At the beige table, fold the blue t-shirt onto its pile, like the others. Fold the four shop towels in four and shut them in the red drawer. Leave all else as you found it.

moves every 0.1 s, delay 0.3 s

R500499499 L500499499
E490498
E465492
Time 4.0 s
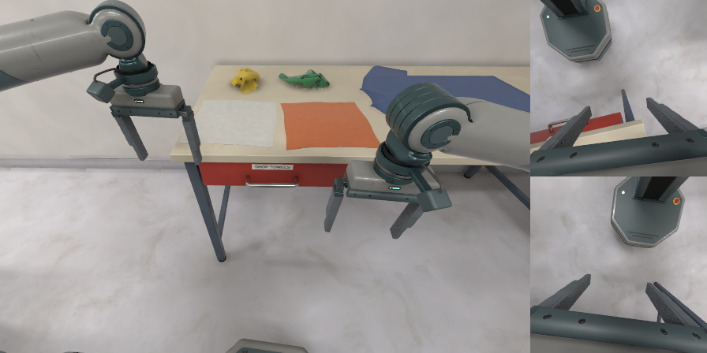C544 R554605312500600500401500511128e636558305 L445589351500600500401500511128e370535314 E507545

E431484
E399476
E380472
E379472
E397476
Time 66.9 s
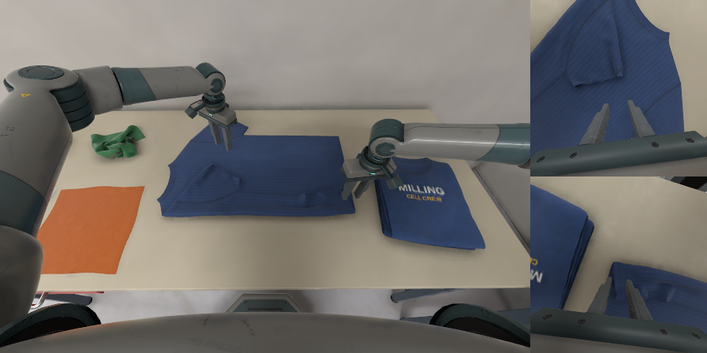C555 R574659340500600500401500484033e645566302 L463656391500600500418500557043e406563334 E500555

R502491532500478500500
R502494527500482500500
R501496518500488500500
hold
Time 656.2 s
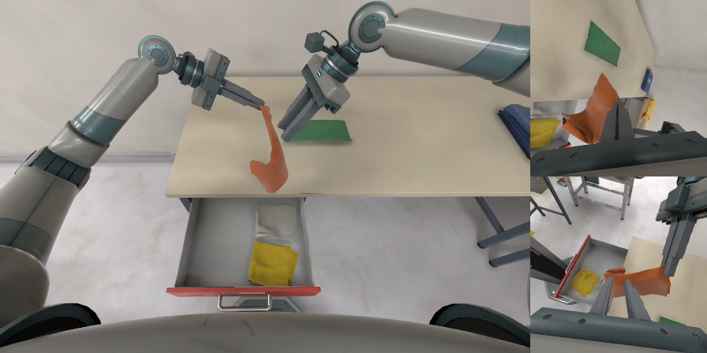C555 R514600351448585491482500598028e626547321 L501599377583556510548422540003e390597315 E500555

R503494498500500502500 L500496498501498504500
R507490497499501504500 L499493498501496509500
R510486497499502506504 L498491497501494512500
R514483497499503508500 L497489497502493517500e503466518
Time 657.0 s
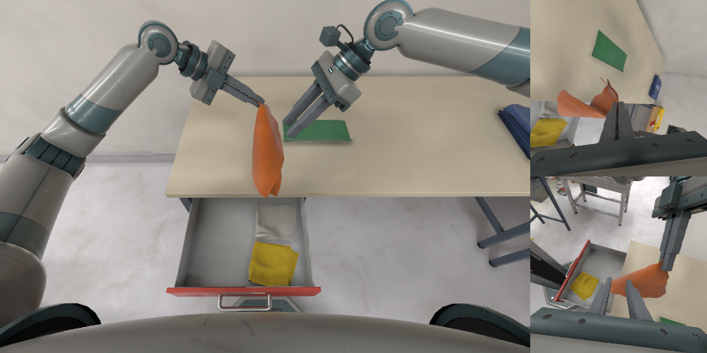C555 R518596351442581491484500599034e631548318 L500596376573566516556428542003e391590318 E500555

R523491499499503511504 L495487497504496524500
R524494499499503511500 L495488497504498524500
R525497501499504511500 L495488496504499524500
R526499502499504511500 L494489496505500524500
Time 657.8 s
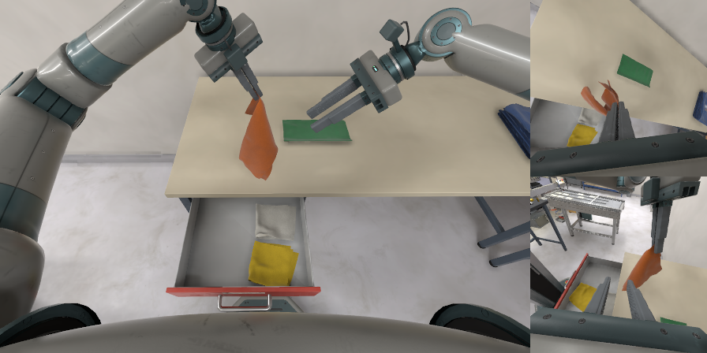C555 R532591351425566494491500600041e646555302 L498589375532591527581458542003e401565332 E500555

R530507511499504511500 L494490495504503524500e529444508
R529508511499503510500 L494491495504503522500e527448505
R525508510500503509503 L494493496504503520500e523452502
R520507508500503507500 L495495497503503516500e519460500
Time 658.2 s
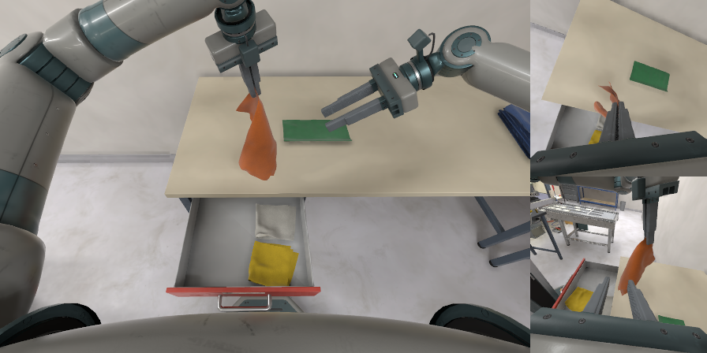C555 R541592354417556497496500600041e652560294 L496587374509595531590479539003e411552336 E500555

R514506506 L495496497502503512500e514469499
R509504503500501503500
hold
hold
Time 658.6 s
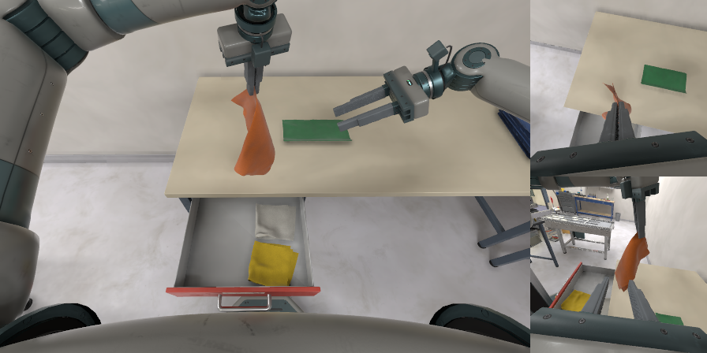C555 R548595358412548499499500600044e655564288 L495585373490593535593496536003e417537337 E500555

L499499499
hold
hold
hold
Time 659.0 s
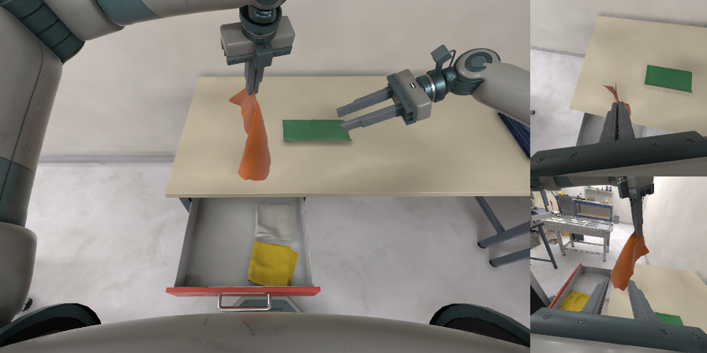C555 R550596358411547499499500600044e655565287 L494584373487593535594500534003e419532337 E500555

R498499499
R496499498 L497499498
hold
hold
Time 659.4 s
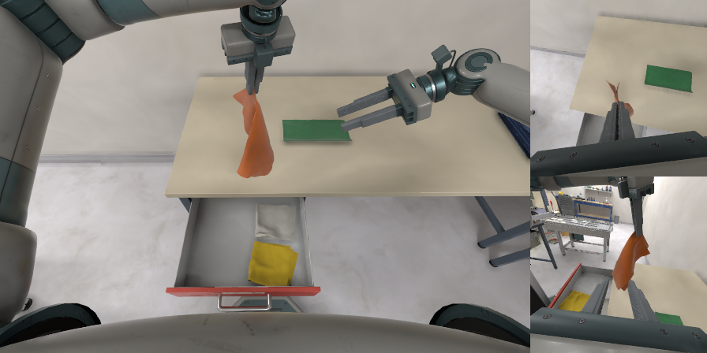C555 R550596358411547499499500600044e656565287 L494584373487593535594500534003e420532337 E500555

hold
hold
hold
hold
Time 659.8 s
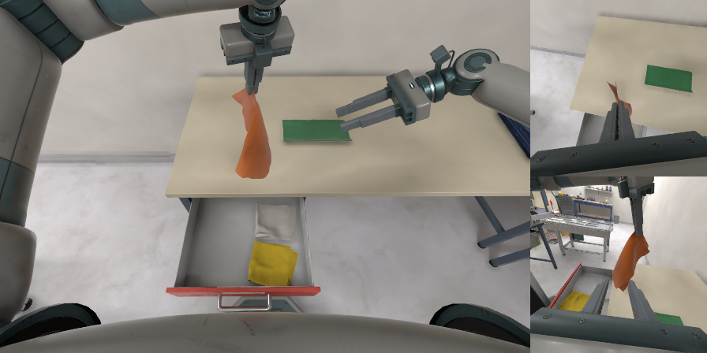C555 R550596358412547499499500600044e655565287 L494584373487593535594500534003e419532337 E500555

hold
hold
hold
hold
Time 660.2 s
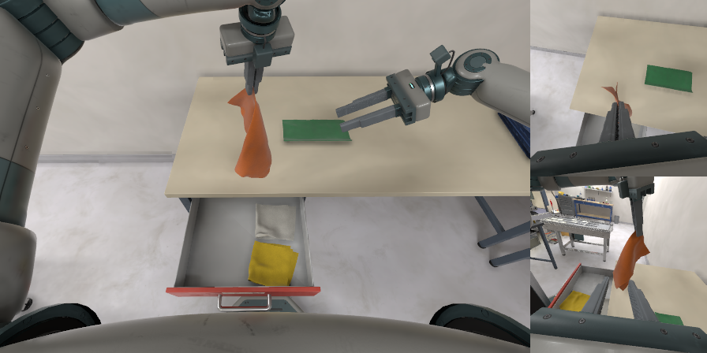C555 R550596358412547499499500600044e655565287 L494584373487593535594500534003e419532337 E500555

hold
hold
hold
hold
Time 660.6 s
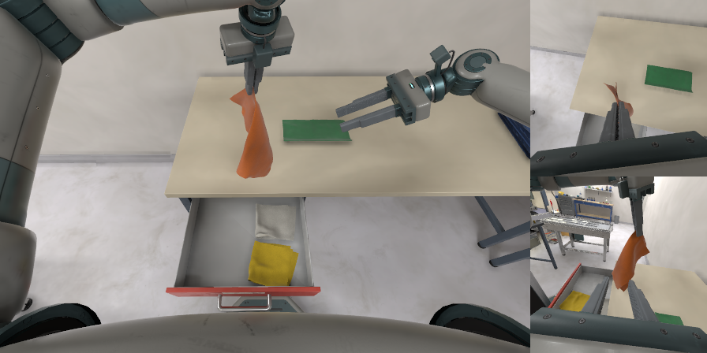C555 R550596358412547499499500600044e655565287 L494584373487593535594500534003e419532337 E500555

hold
hold
hold
hold
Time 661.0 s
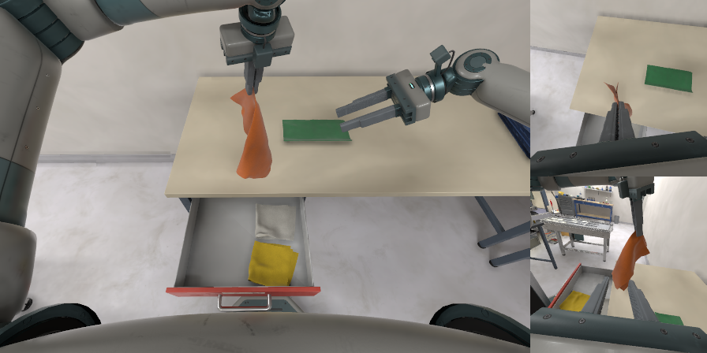C555 R550596358412547499499500600044e655565287 L494584373487593535594500534003e419532337 E500555

hold
hold
hold
hold
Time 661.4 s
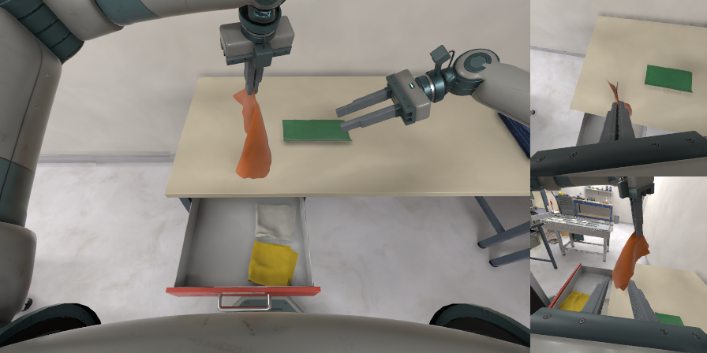C555 R550596358412547499499500600044e655565287 L494584373487593535594500534003e419532337 E500555

hold
hold
hold
hold
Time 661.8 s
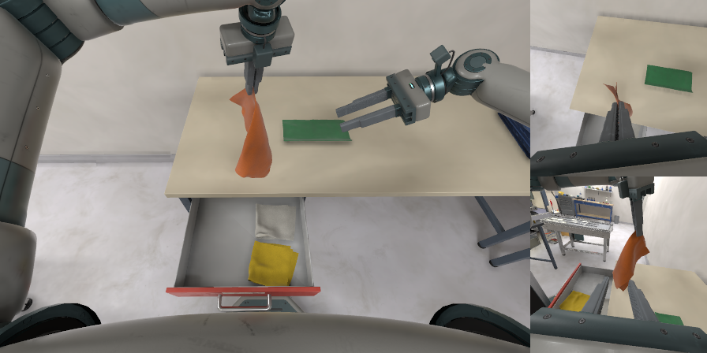C555 R550596358412547499499500600044e655565287 L494584373487593535594500534003e419532337 E500555

hold
L498499499499498500500e502497500
L498499499499495499500e503491499
L498499498498490498500e505485498
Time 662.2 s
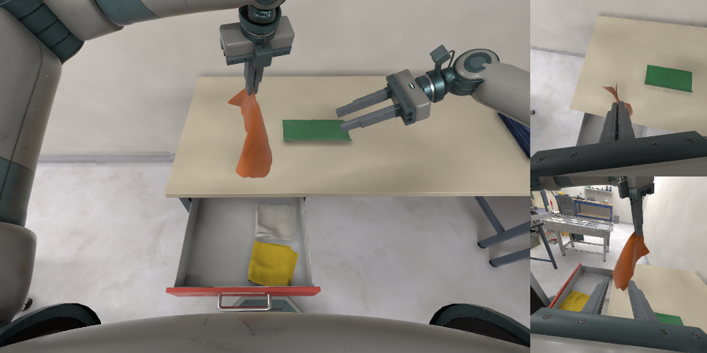C555 R550596358412547499499500600044e655565287 L494584373487593535594500534003e419532337 E500555

L498499498497486498500e506479497
L497499497496481497500e508479497
L497498497496478496500
L496499497495475496500
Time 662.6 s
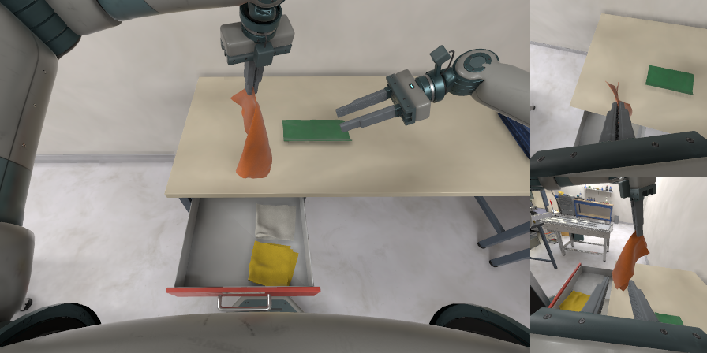C555 R550596358412547499499500600044e655565287 L494585373486593533592500540003e420530336 E500555

L496498497495474495500
L496499497495474496500e508495500
L496499497496474496500e508487498
L497499497496473496500e508487498
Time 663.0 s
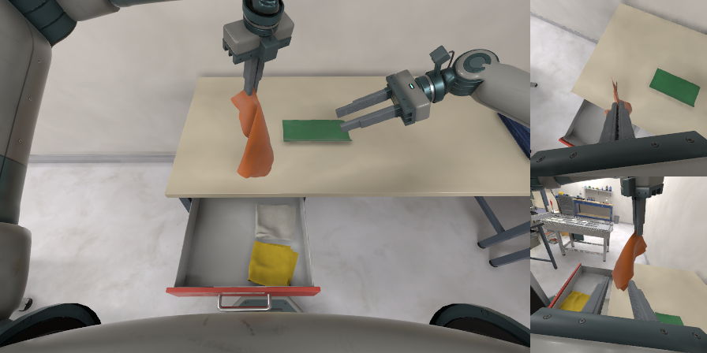C555 R550596358412547499499500600044e655565287 L493585373483595525580499560003e422525336 E500555

L497499496497473496500
L497499496497473496500
L496499496497474496500
L496499496497474496500
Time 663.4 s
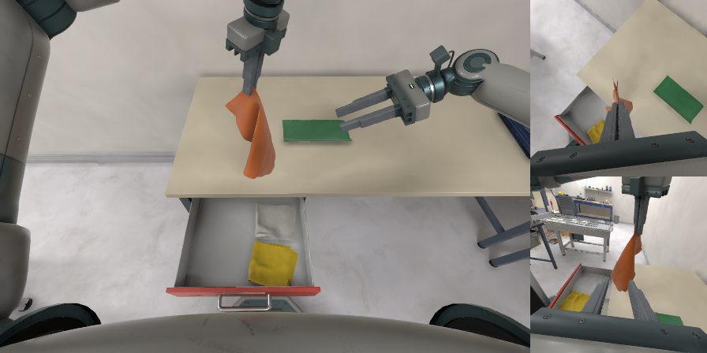C555 R550596358412547499499500600044e655565287 L492585372481597515560499580003e424522335 E500555

L496499496498474497500
L496499496499474497500e501500500
L497499496499474497500
L497499496500473497500
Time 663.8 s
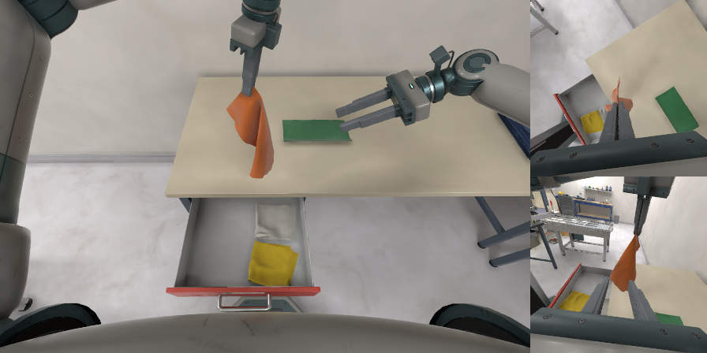C555 R550596358412547499499500600044e655565287 L492585371482598507536500593003e424522335 E500555

L496499496500473498500
L496499496500473498500
L496499495500473498500
L496499495500473497500
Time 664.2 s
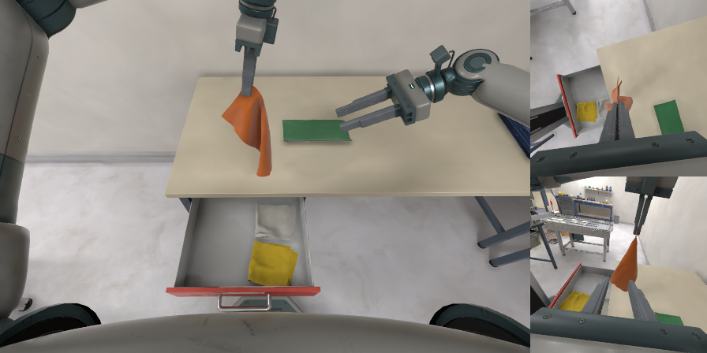C555 R550596358412547499499500600044e655565287 L491584370483599502512500599003e424521335 E500555

L496499494501473497500
L496499495501473498500e496498499
L496499494501473498500e495497498
L497499495500473498500e495497498
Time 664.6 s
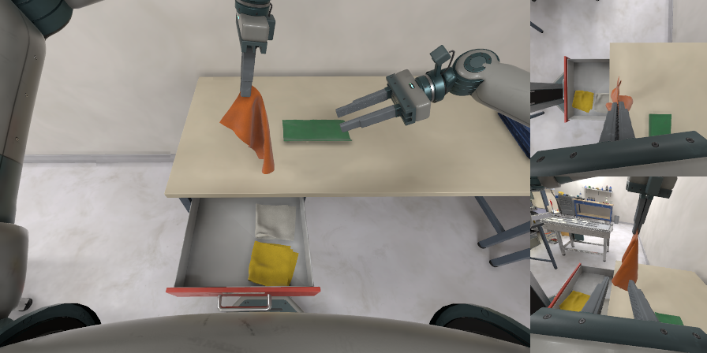C555 R550596358412547499499500600044e655565287 L490584369486599497480500598003e422522335 E500555

L497499495500473498500
L497499495500474498500
L497499496501473499500
L497499496501473499500
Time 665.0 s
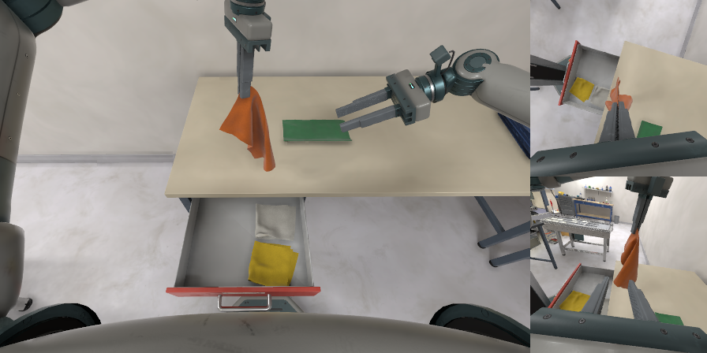C555 R550596358411547499499500600044e655565287 L489585368489599495453500588003e420521334 E500555

L497499496500473500500
L497499496500473500500
L497499497500473500500
L497499497500473500500e497496498
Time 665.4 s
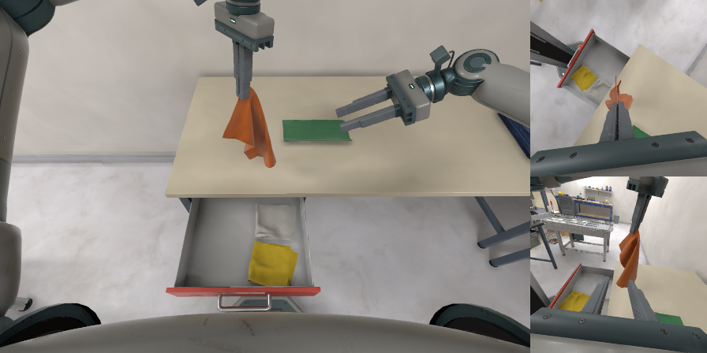C555 R550596358412547499499500600044e656565287 L489585367492599493430500572003e418520334 E500555

L498499497500473500500
L498499497500474500500
L498499497499474500500
L498499497499473500500
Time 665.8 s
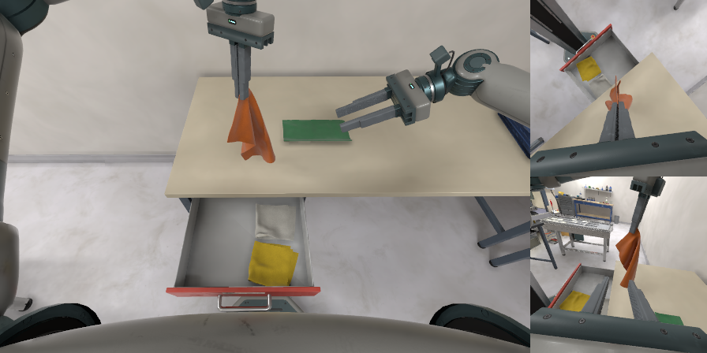C555 R550596358412547499499500600044e655565287 L488585367495599490413500549003e417520333 E500555

L498499498499473500500
L497499498499473500500
L497499498499473500500
L498499497499473499500
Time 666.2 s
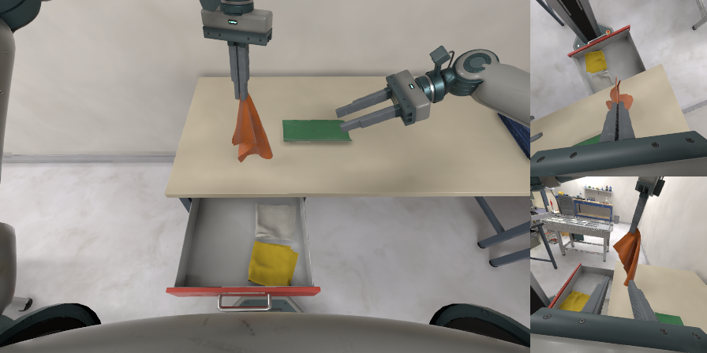C555 R550596358412547499499500600044e655565287 L488585366497599489403500523003e415518332 E500555

L498499498499473499500
L498499498499473500500
L498499498499473500500
L498499498499473500500
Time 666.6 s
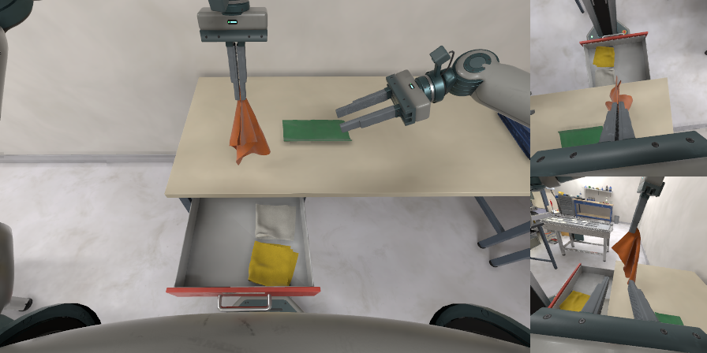C555 R550596358412547499499500600044e656565287 L488585366501599487400500494003e413518332 E500555

L498499498499473499500
L497499498499474499500
L497499499499474499500
L498499499498473499500
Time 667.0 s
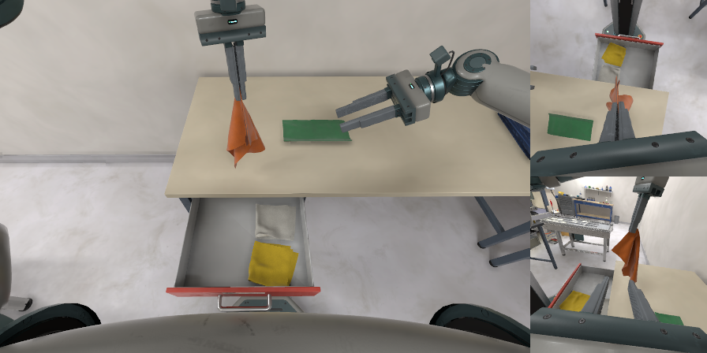C555 R550596358411547499499500600044e656565287 L488585366505599487406500466003e411517331 E500555

L498499499498473498500
L498499499498473498500
L498499498499473498500
L498499498499473498500e490495494
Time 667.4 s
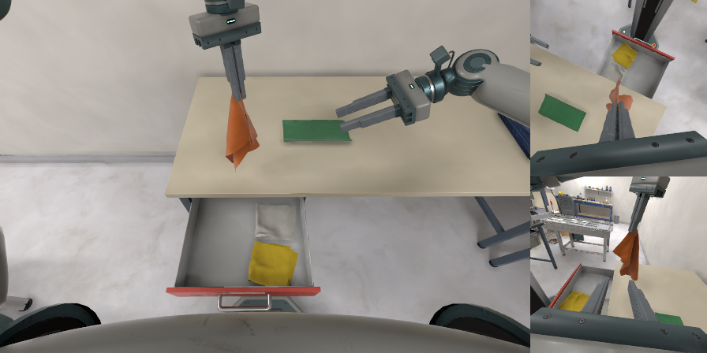C555 R550596358412547499499500600044e656565287 L487585366509599487419500441003e408517330 E500555

L498499498499473497500
L498499499499473497500
L498499499499474497500
L497499499498474497500
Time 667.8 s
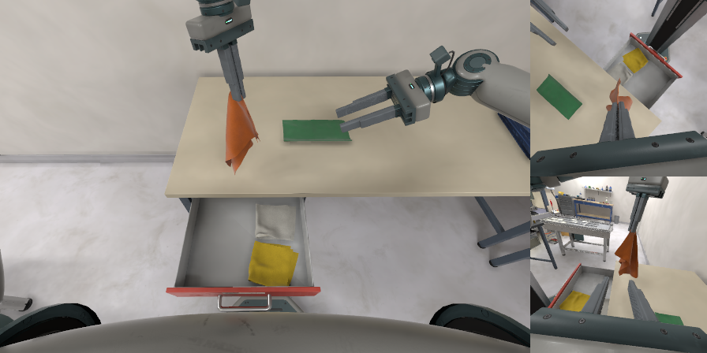C555 R550596358411547499499500600044e656565287 L487585366514598489439500421003e405516328 E500555

L497499499498474497500
L498499499499476497500e492494494
L498498499499478497500e494489493
L498498498500483498500
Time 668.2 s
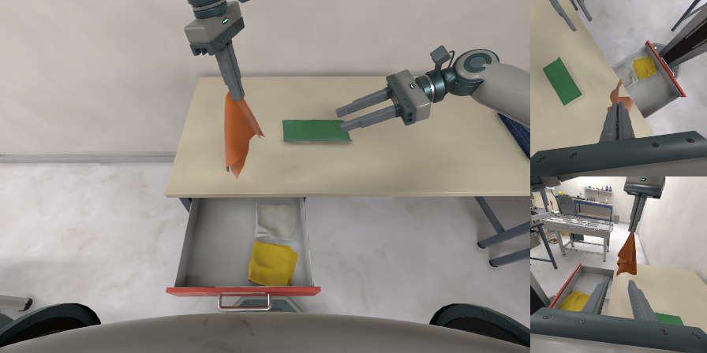C555 R550596358411547499499500600044e656565287 L487585366520598493463500407003e401515326 E500555

L498499498499487498500
L499499498500492499500
L499499499
hold
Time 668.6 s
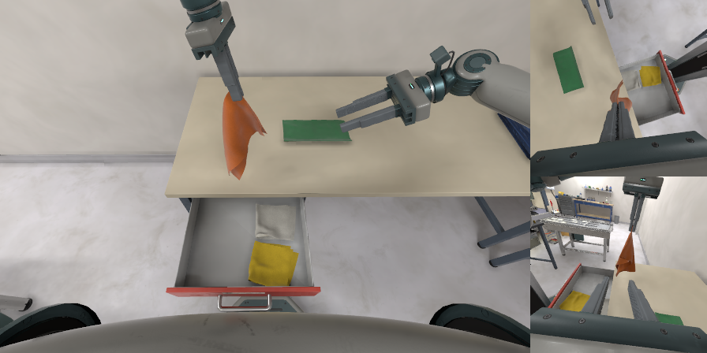C555 R550596358411547499499500600044e656566287 L486585366523597497485500401003e398512323 E500555

hold
hold
hold
hold
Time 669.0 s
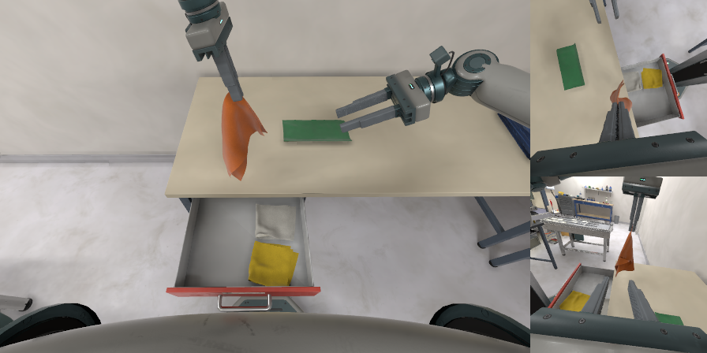C555 R550596358412547499499500600044e656566287 L486585366524597498490500401003e398511322 E500555

hold
hold
hold
hold
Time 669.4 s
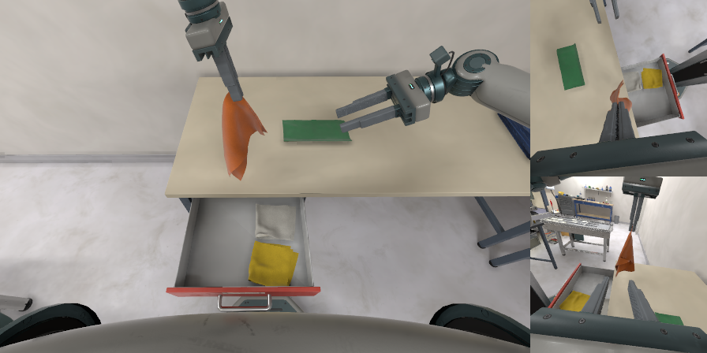C555 R550596358412547499499500600044e656566287 L486585366524597498490500401003e397511322 E500555

hold
hold
hold
hold
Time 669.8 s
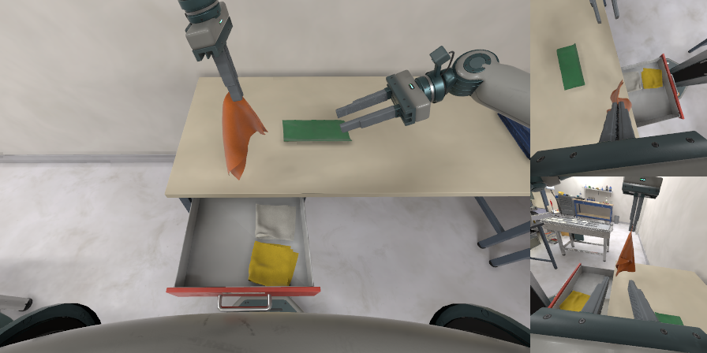C555 R550596358412547499499500600044e656566287 L486585366524597498490500401003e397511322 E500555

hold
R496500497500502501500
R493501496501503502497
R488502492501506505500
R483504489502508507500
R477506487502511510500
R473507486502513512497
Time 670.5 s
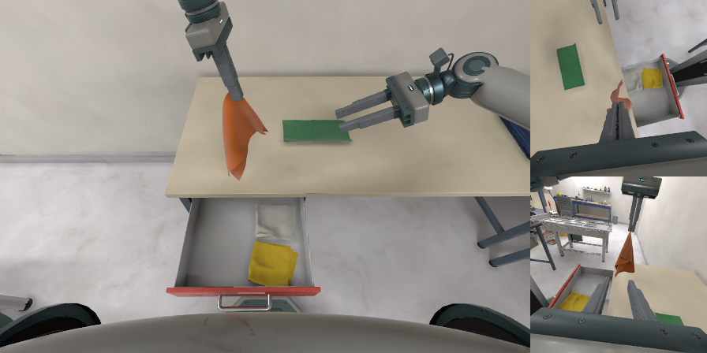C555 R549597358411546501501500600041e656566286 L486585366524597498490500401003e397511322 E500555

R471508487502514513500
R470508489501515514500
R470508492501515514500
R471509495500516515500
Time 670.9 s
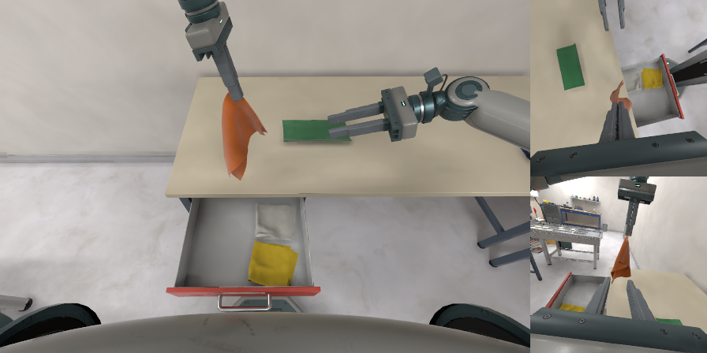C555 R542599354408536512512498599038e658569281 L486585366524597498490500401003e397511322 E500555

R471510497500517516500
R472510498500518517500
R472510498499519518500
R472510498499518518500
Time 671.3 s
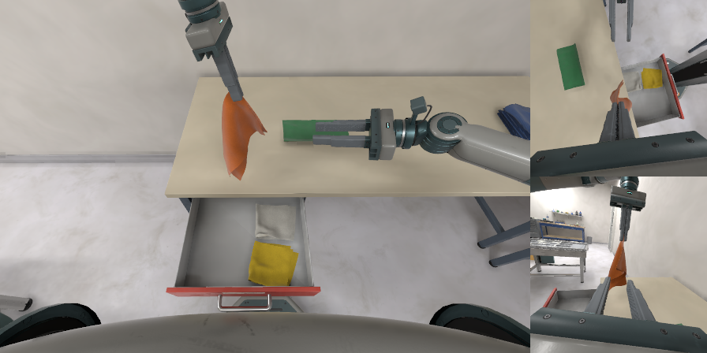C554 R534602352406522527528501596038e659575277 L486585366524597498490500401003e398511323 E500555

R472510499499517516500
R472508499499515514497
R471505501499511510500
R470503503499507507500
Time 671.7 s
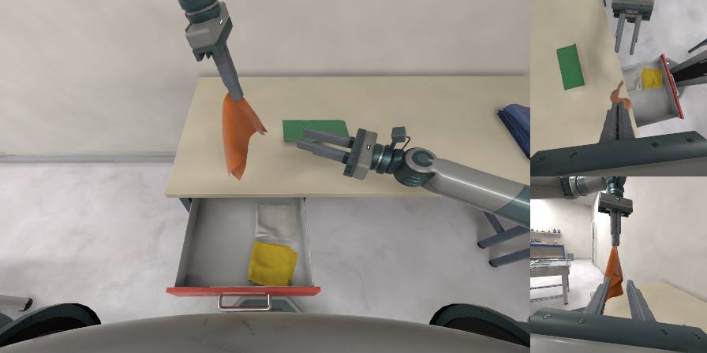C554 R525605352411506544545508589038e655590273 L486585366524597498490500401003e398511323 E500555

R468500509
R466499516
R465497521
R466498522500500500497
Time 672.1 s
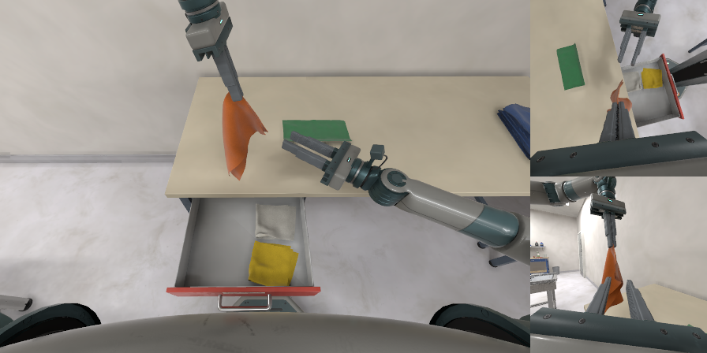C554 R517607353416497554553515583035e647606273 L486585366524597498490500401003e398511323 E500555

R468498520
R472498516
R478498513
R484498509
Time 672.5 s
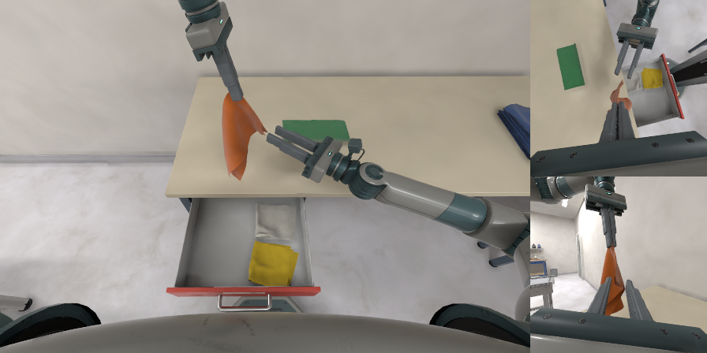C555 R506607359417496555554515583032e640608283 L486585366524597498490500401003e398511323 E500555

hold
R495499502
hold
R499499499500500499468
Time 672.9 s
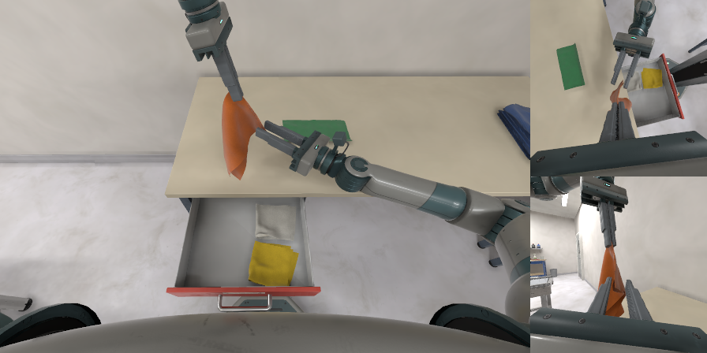C555 R500606363417496555554515583032e634609291 L486585366524597498490500401003e398511322 E500555

hold
hold
R499499499500500500500
hold
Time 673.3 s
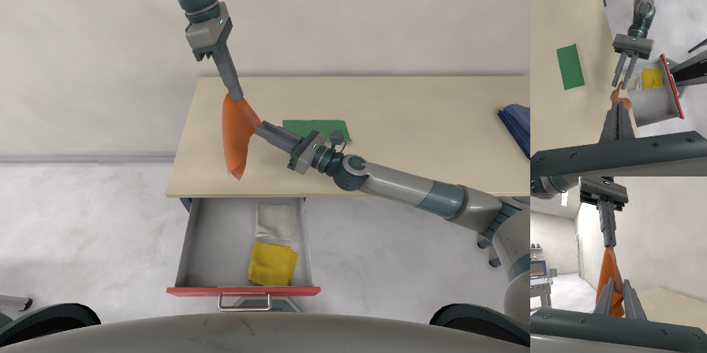C555 R499606364417496555554515583006e633608293 L486585366524597498490500401003e398511322 E500555

hold
hold
hold
hold
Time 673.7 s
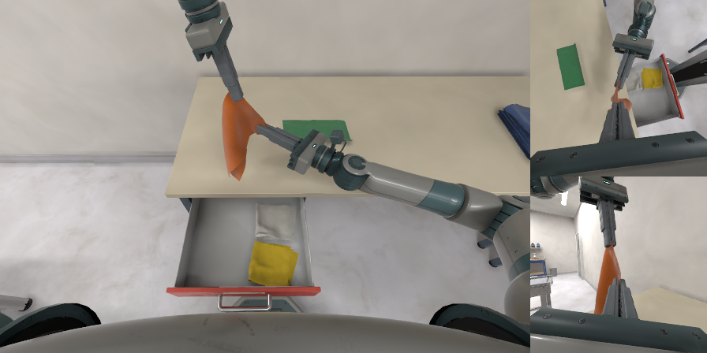C555 R499606364417496555554515583003e633608293 L486585366524597498490500401003e398511322 E500555

hold
R501499499
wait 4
R499499498500499498500e502491507 L499499499
R499498498500498497500e505480513 L498499498500499499500
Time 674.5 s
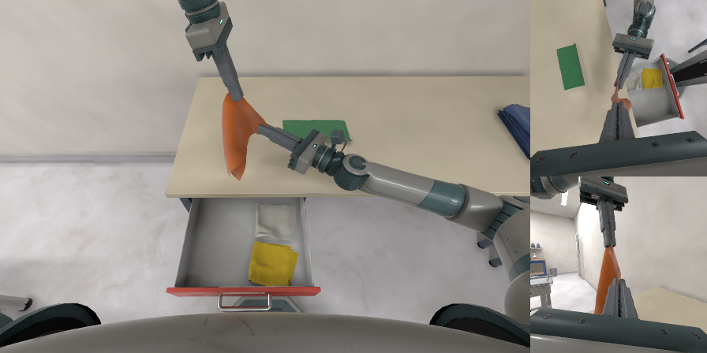C555 R499606364417496555554515583003e633608293 L486585366524597498490500401003e398511322 E500555

R499497498500495493500e509463522 L496499498500499497500
R499495497500493491500e510447529 L494500497500499495500
R498494496499491487500 L492500495500499494500
R498493495499490485500 L490501494499499493500
R498493493498489483500 L489501491499498492500
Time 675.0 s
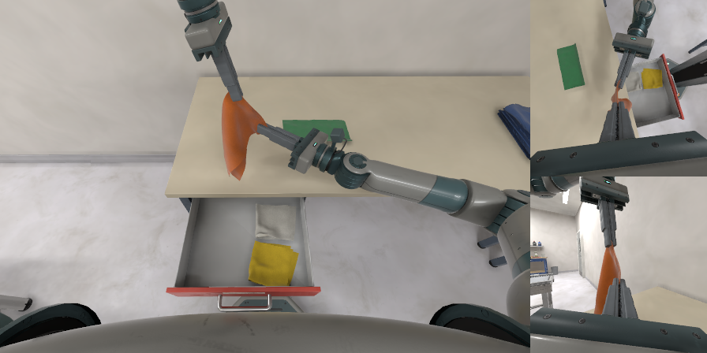C555 R499606364416498554553514584003e634603295 L486585366525597498490500400003e397511322 E500555

R498493492498488482500 L488502490499498491500
R497492490498488481500 L487503488499498491500
R497492489498488481500e486404530 L486503487499498491500
R497492489497488481500e479402527 L485504486499498491500
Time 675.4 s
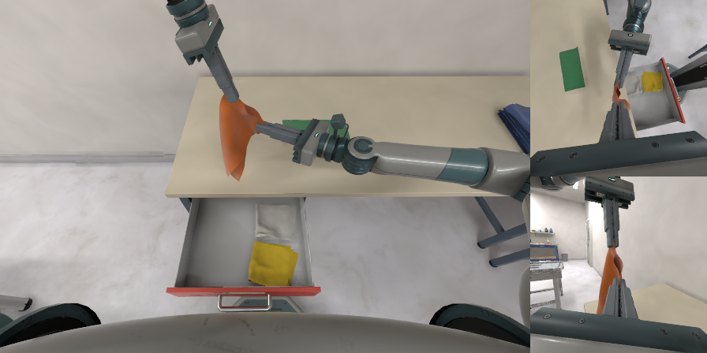C555 R498604363411510545546508588003e637583305 L484585364532595498491500400003e391514320 E500555

R497492488497488481500e475405522 L485504485499498491500
R496492487497488481500e467407519 L484504484499498490500
R494491485497488480500 L483504482498498489500
R492490482496487479500 L482505480498497488500
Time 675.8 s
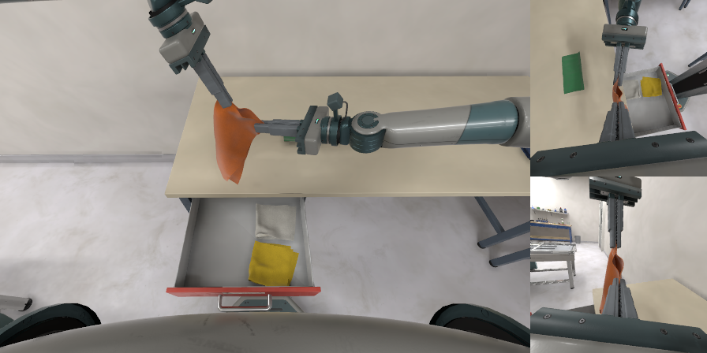C555 R497602359410528533535502594003e635555314 L480586361540591498494500400003e382519315 E500555

R490490479496486477500 L480506477497497487500
R488489476495486477500e445421505 L478508474497497487500
R486489473495486477500e444431503 L477509471497497487500
R486490471495487479500e448445501 L477510469497497488500
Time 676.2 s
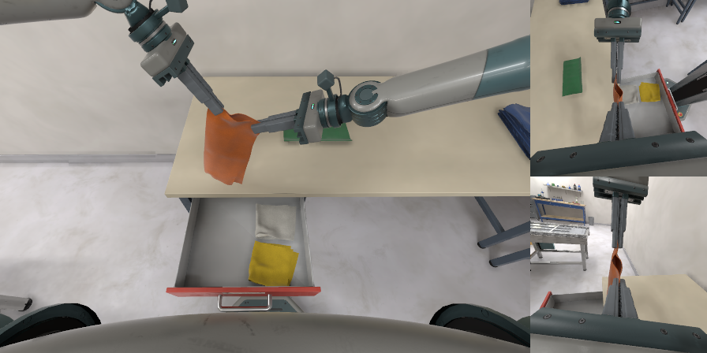C555 R495600355413546521523499597003e625528319 L475588356550586497496499400003e371525309 E500555

R486491469494489481500e454458501 L478510467496497489500
R487494467494491486500e464472501 L480512466496498491500
R487496466494494490500e473485503 L482512465496499494500
R487501464494496494500e482496505 L483514463495500497500
